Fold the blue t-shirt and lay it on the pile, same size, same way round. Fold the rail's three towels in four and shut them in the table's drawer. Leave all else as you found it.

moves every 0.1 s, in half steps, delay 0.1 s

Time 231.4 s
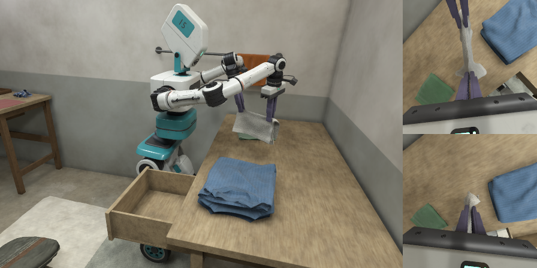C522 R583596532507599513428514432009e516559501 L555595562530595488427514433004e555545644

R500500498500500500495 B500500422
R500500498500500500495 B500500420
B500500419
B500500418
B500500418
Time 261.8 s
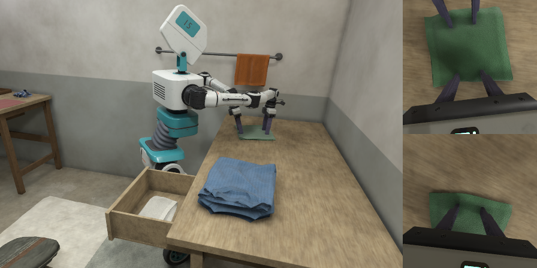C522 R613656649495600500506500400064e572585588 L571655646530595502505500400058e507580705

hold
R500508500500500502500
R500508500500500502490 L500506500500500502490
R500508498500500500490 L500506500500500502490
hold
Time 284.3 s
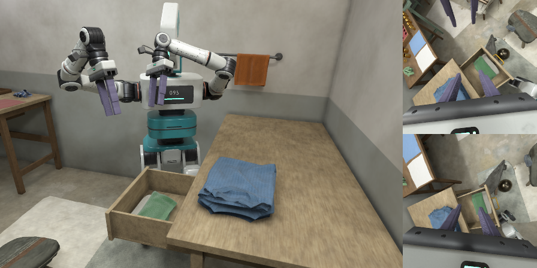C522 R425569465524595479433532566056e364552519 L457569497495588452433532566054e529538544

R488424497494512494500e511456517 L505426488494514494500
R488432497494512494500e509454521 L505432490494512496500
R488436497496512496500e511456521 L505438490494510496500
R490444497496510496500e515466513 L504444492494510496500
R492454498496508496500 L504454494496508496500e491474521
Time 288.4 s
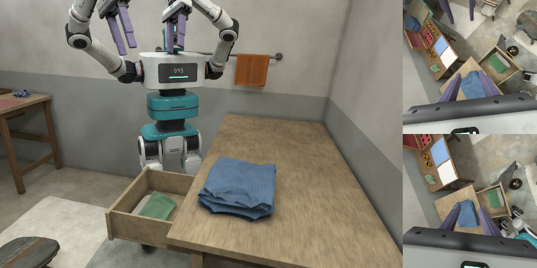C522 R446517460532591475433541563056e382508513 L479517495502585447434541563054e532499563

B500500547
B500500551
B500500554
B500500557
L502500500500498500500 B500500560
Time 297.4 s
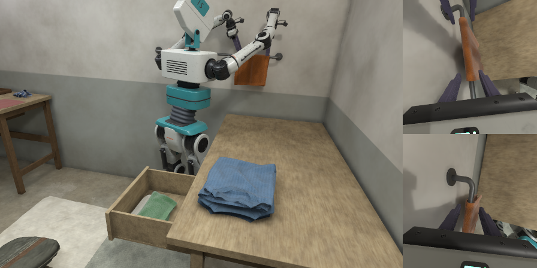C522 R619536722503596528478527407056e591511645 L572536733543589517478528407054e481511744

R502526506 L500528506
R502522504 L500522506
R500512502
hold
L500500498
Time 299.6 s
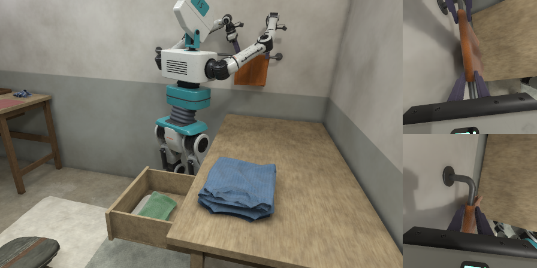C522 R619542723503596528477528407032e594515644 L572541735543589517478528407027e480514747

R500500498500500500496
L500500496498500500496
R500500496498500500496
L500500496500502500496
hold
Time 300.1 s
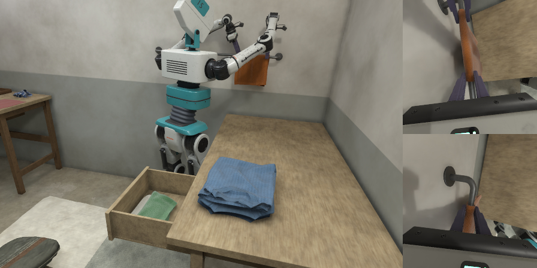C522 R619541724503596528478528407024e594514644 L572541735543589516478528406023e480514747

hold
R500500496500500500496
hold
hold
R500498496 L500498496
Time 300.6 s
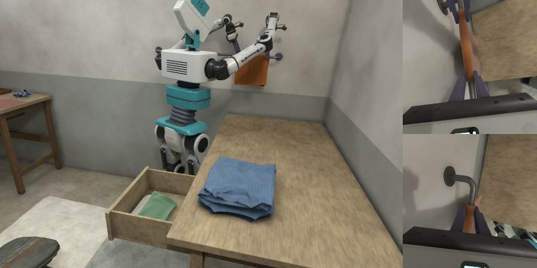C522 R619541724503596528478528407024e594514644 L572541735543589516478528407023e480514747

R500494496 L500496496
R500492494 L500492496
R498490494 L500490496500500500500
R498490494 L498488496
R498490494500500500506 L498488496
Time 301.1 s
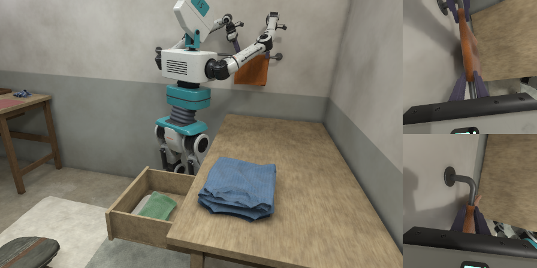C522 R619540723503596528478528407024e593514644 L572541734542589516478528407023e480514746

R498490494 L498488496
R498490494 L498488496
R498492496498500500506 L498490496
R500496496498500502506 L498492496
R500498498500500500506 L500496498500500502496
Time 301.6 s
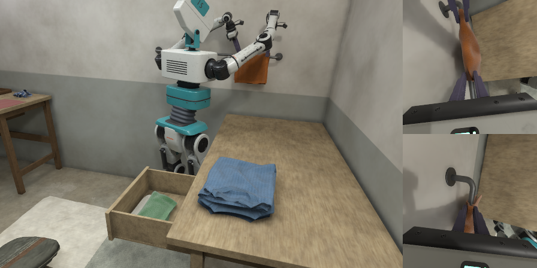C522 R619538722503596528478528407019e592513645 L572538734543589516478528407021e480512745

R500496498500500500506 L500496498
R500494498500500500506 L500494498
R498494498500500500506 L500494498498500500496
R498492498500500500506 L500494498498500500496
R500492498 L500494498500500500496
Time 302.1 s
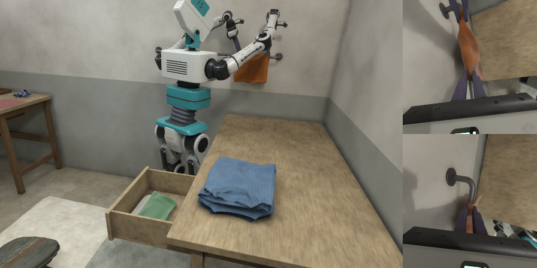C522 R619536722503596528478528407014e592512645 L572536733542589516478527406016e481512744

R500494498500500500506 L498494498500500500496
R500492498 L498492498
R500490498 L500490498500500500497
R498488496 L500488496
R498484496 L498486496
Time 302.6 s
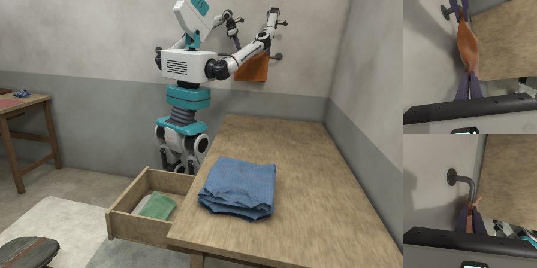C522 R619534721503596528478528407013e591511645 L572534733542589516478527406007e481510743

R498484496 L498484496
R498490498 L498490498500500498497
hold
hold
L500500500500500500506
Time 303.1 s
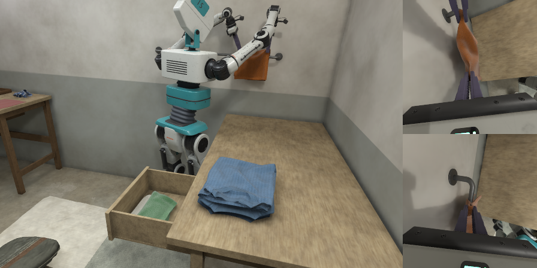C522 R618531721503596528478528407013e589509646 L572531732543589516478527406005e481509742

hold
hold
hold
hold
hold
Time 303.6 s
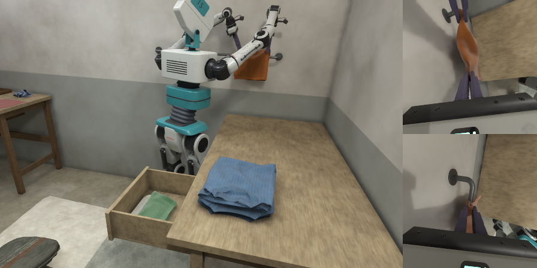C522 R618531721503596528478528407013e589509646 L572531732543589516478527406006e481509742

hold
hold
hold
hold
hold
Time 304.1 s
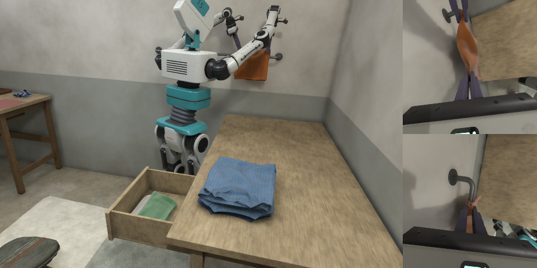C522 R618531721503596528478528407013e589509646 L572531732543589516478527406006e481509742

hold
hold
hold
hold
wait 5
R498488496502500500490 L498488496504500500490
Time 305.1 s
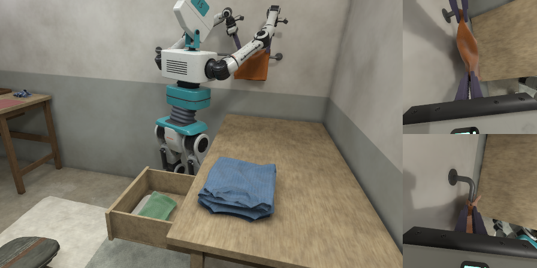C522 R618531721503596528478528407013e589509646 L572531732543589516478527406006e481509742

R495474490506500498500 L495474490506500498500
R491464485508500498500 L491464485508500498500
R489460483508500498500 L489462483508500498500
R489462483506500498495 L489462483508500498500
R487464481506500498495 L489464481508500498500
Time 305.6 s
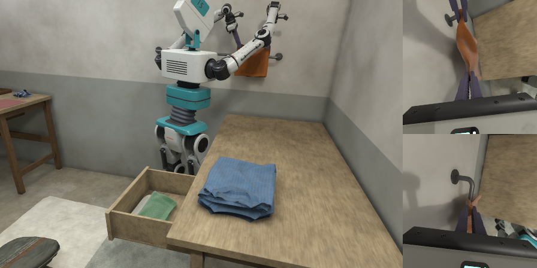C522 R617524718504594533478533408011e590507642 L570525729544588521478533408005e481505738

R483468477506500498495 L483466477506500498500
R480470471506500498500 L480470471506500498500
R474470464506500500500 L476470465506500498500
R472470460506500500500e503486450 L472470458506500498500e479466477
R471472456504500500500e497484444 L469472454506500500500e475464474
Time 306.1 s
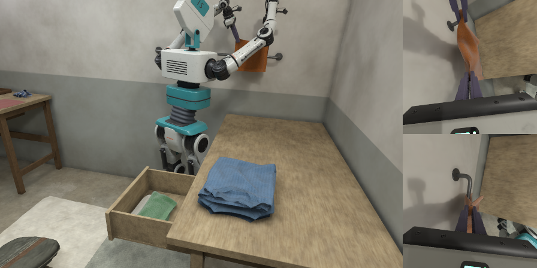C522 R612515711506592538478539410011e591505633 L565515722545585526479539410005e479499733

R467472452504500500500e499488448 L467474454504500500500e476466472
R469476454504498498500e497490448 L469476456504500498500e474468472
R472478458504498498500e495492452 L472478460506500498500e479474475
R474480464506500500500e498496462 L474480464
R480484473 L480484471504500500500
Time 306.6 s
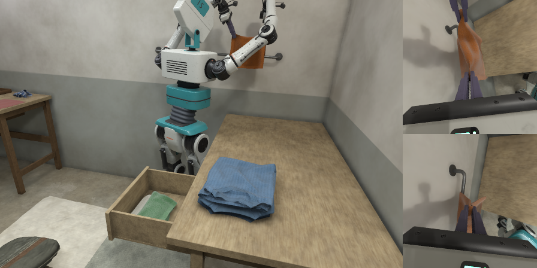C522 R603508699507590543479543412011e591502618 L557508710546583530479544412005e472490726

R489492485502500500500 L491492483
L498498496
hold
hold
hold
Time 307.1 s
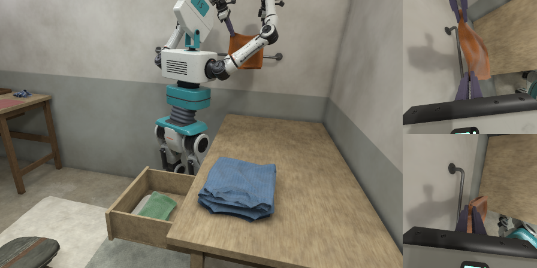C522 R601506695507589545479545413011e591502614 L554506706546583532479545413005e471488724

hold
hold
hold
B495500500
L500500500502500498500 B484500500
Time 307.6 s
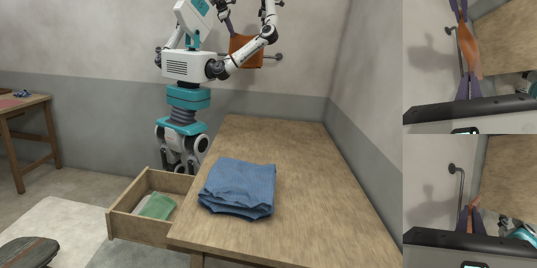C522 R601506695507589545479545413011e591502614 L554506706546583532479545413005e471488724

B470500500
B457500500
B448500500
B443500500
B443500500
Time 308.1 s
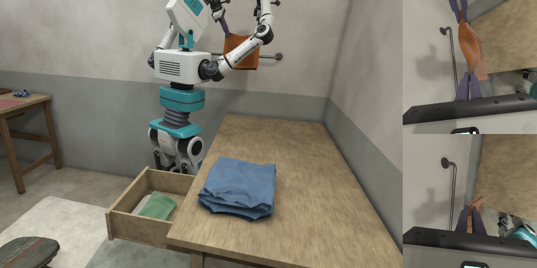C522 R589506681507589545479545413011e579502601 L543506692547582532479545413005e460488710

B448500500
B457500500
B469500500
B484500500
B496500498
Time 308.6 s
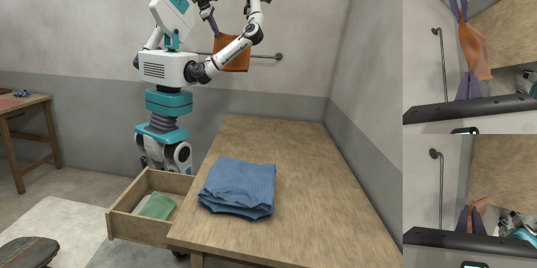C522 R571506659507589545479546413011e562502579 L525506670547582533480546414005e442488688

B502500490
B502500478
R500498496 B500500466
L498498494 B499500455
R500498496 B499500446
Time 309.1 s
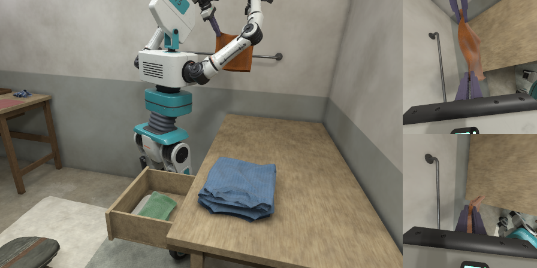C522 R575506652510589544474545415011e560502573 L529506666548582529474545415005e447488689

B500500439
R500502498 B500500432
R500500498 L500500498 B500500427
B500500425
R500500498500502500500 L500500498500502500500 B500500424
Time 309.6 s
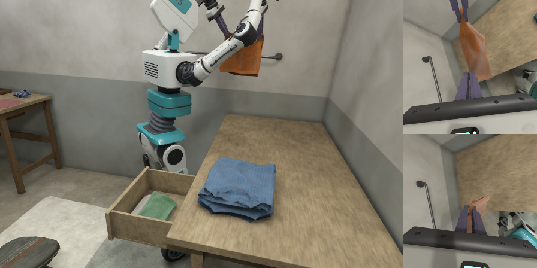C522 R581506620520589541454545424011e547502546 L540506645554582517455546424005e466488687

B500500425
B500500427
B500500431
B500500438
R500498502 B500500446
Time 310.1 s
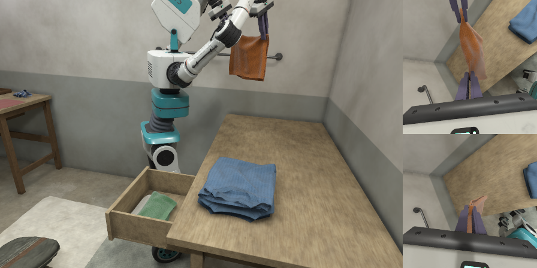C522 R578506581531589533434545440011e525502520 L546506617557582501434546440005e487488678

B500500455
R500500504 L500500502 B500500464
B500500475
L500500502500500502500 B500500487
R502500502500498500500 L500500504
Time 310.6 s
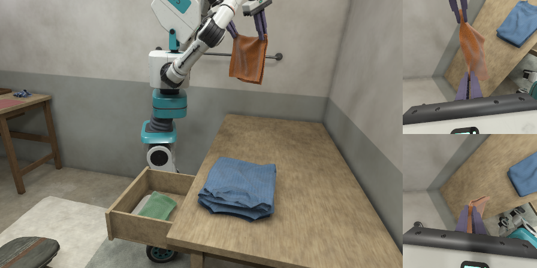C522 R572506561536589528425545452011e510502509 L546506601556582492426546451005e497488671

L500500504500500500500
R500500502
hold
hold
hold
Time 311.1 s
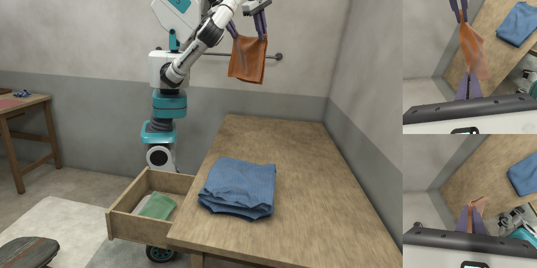C522 R572506561536589528425545451011e509502509 L545506601556583491425545451005e498488671

hold
hold
hold
hold
R500502500 L500502500
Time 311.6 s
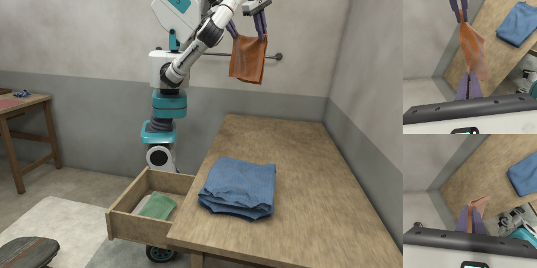C522 R572506561536589528425545451011e509502509 L545506601556583491425545451005e498488671

R500510500e500510500 L500510500e500510500
R500524500e500524502 L500524500e500526500
R500538500e500538500 L500538500e500538500
R500548500e500546496 L500548500e502544504
R500550500e500548494 L500550500e504544504
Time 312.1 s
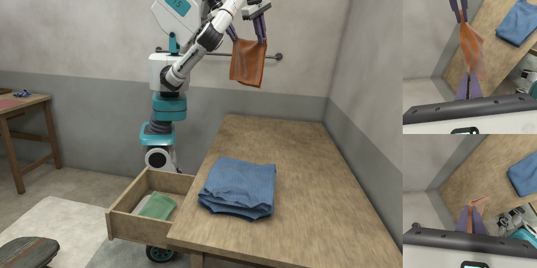C522 R572511561536589528425545451011e509507509 L545511601556583491425545451005e498493671

R500546500e500544496 L500548500e504542504
R500540500e500540500 L500542500e502540502
R500538500e500538502 L500536500e500540500
R500538500e500538502 L500536500e498540498
R500538500e500540502 L500540500e498540500
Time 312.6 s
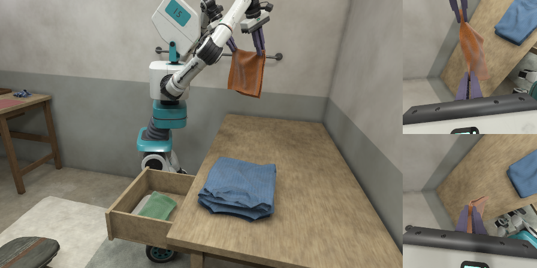C522 R572524561536589528425545451011e509519508 L545524601556583491425545451005e498505672

R500540500e500540502 L500540500e500540500
R500536502e500536504 L500534500e498540498
R500522500e499528510 L500522500e496532494
hold
hold
